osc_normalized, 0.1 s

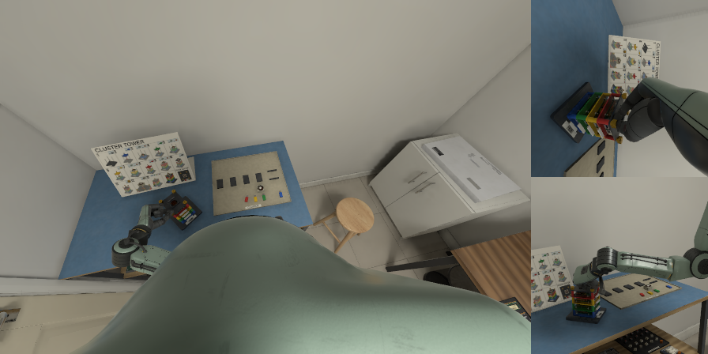R 474 364 157, 45 -56 -70, 79 62 0, 0, tips 11 52 145, 22 66 149, 8 54 76, -13 52 68. Base. Camera 99 -13 941, 52 -11 -85, -20 -98 0

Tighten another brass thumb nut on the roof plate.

[0.000, 0.000, 0.000, 0.000, 0.000, 0.000, 1.00, 0.000, 0.000, 0.000, 0.000, 0.000, 0.000, 0.000, 0.000, 0.000, 0.000, 0.000, 0.000, 0.000, 0.000, 0.000]
